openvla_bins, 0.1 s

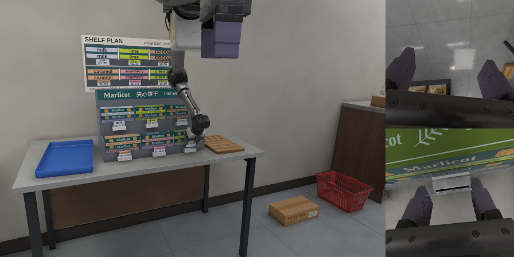R -7 70 1509, -29 59 76, 91 -9 41, 59. L 43 -131 445, -3 97 25, -13 -25 96, 94. Base. Camera 529, 3 -97 -25

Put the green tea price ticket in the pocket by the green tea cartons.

128 130 128 128 128 128 147 128 128 128 128 128 128 255 128 128 128
